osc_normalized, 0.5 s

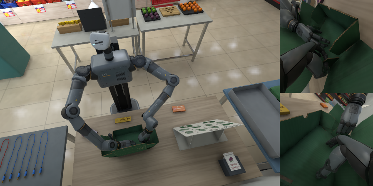R 562 -39 796, 2 3 -100, 4 100 3, 96, tips 17 -13 121, 29 107 123, 6 107 125, -13 40 67. L 584 111 831, 43 15 -89, -4 99 15, 0, tips 17 -36 107, 24 -51 110, 6 -45 63, -14 -43 56. Base. Camera 846 36 1975, -54 12 -83, 26 96 -4

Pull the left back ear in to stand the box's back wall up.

[-0.001, -0.001, -0.007, 0.000, 0.000, 0.000, -0.84, 0.000, 0.000, 0.000, 0.000, 0.000, 0.000, 0.000, 0.000, 0.000, 0.000, 0.000, 0.000, -0.008, 0.003, -0.030, 0.003, 0.003, 0.002, 1.00, 0.000, 0.000, 0.000, 0.000, 0.000, 0.000, 0.000, 0.000, 0.000, 0.000, 0.000, 0.000, 0.000, 0.000, 0.000]
